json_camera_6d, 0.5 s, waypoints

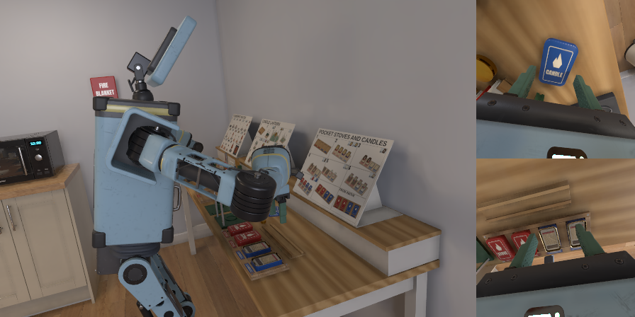R 134 193 1051, 10 97 23, 33 18 -93, 68. L -219 125 1933, 17 93 34, -89 -1 45, 67. Base. Camera 1386, -10 -97 -23
{"right": {"position": [0.134, 0.193, 1.051], "rotation": [0.939, -0.171, 0.297, 0.327, 0.185, -0.927], "gripper": 0.068}, "left": {"position": [-0.219, 0.125, 1.933], "rotation": [-0.423, 0.377, -0.824, -0.891, -0.007, 0.455], "gripper": 0.067}, "base": [0.000, 0.000, 0.000]}

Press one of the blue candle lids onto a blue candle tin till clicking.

{"right": {"position": [0.134, 0.193, 1.051], "rotation": [0.939, -0.172, 0.297, 0.327, 0.184, -0.927], "gripper": 0.068}, "left": {"position": [-0.217, 0.149, 1.937], "rotation": [-0.436, 0.378, -0.817, -0.884, -0.011, 0.467], "gripper": 0.067}, "base": [0.000, 0.000, 0.000]}
